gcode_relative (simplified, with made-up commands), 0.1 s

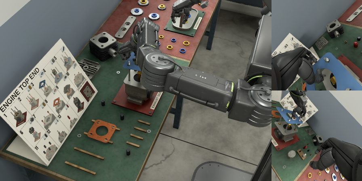R 450 -297 1072, 0 0 -100, 97 25 0, 15, tips 13 19 105, 13 59 105, 5 36 62, -9 34 55, -18 33 50. L 581 -56 1000, -12 3 -99, -99 3 12, 13, tips 14 -21 91, 14 -56 92, 5 -37 55, -8 -35 48, -18 -35 44. Base. Camera 170 928 1954, 25 -64 -73, -93 -37 1

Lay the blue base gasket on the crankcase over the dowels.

T2 G91 G1 X0.1 Y-0.4 Z-4.1 A-0.1 B1.1 C0.0 S0.0
